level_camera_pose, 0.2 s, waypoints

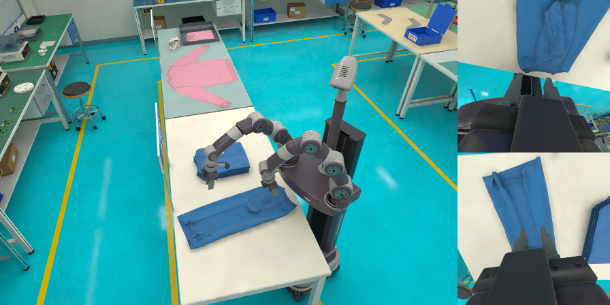R -160 1279 1198, -12 99 -4, -34 0 94, 29. L 184 1333 1194, 23 95 19, -34 -11 94, 46. Base. Camera 1536, -3 66 75, 100 4 0
R460820549488599496466500594029 L546833548523595519466489594046 B500500500

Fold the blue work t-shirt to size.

R461819552487599495466501594029 L547833551522596519466489593046 B422457415
